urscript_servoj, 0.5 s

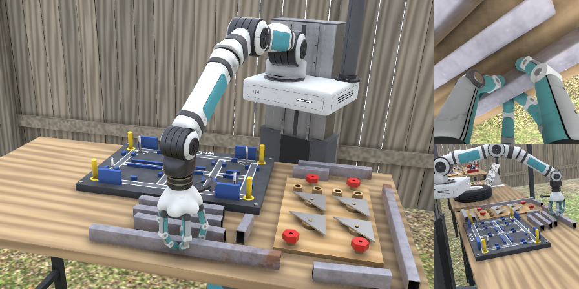R joints -9 72 52 0 56 -15, 757 110 10, 0 0 -100, 92 40 0, 21, tips 0 -18 145, 39 -19 154, 8 17 145, -9 17 145, -41 -19 153. Torso joints 796. Base. Camera 1429 698 597, -76 -55 -35, -59 81 2
servoj([-0.1554, 1.2586, 0.9135, -0.0007, 0.9695, -0.2555])
rq_move(221)
set_thumb([0.000, -0.018, 0.145])
set_index([0.039, -0.019, 0.154])
set_middle([0.008, 0.017, 0.145])
set_ring([-0.009, 0.017, 0.145])
set_little([-0.041, -0.019, 0.153])
set_torso([0.796])
set_base([0.000, 0.000, 0.0000])

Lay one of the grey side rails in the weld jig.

servoj([-0.1218, 1.0619, 1.1410, -0.0001, 0.9375, -0.2891])
rq_move(244)
set_thumb([0.000, 0.011, 0.124])
set_index([0.037, -0.004, 0.152])
set_middle([0.000, -0.010, 0.128])
set_ring([-0.001, -0.009, 0.129])
set_little([-0.025, 0.002, 0.148])
set_base([0.000, 0.000, 0.0001])
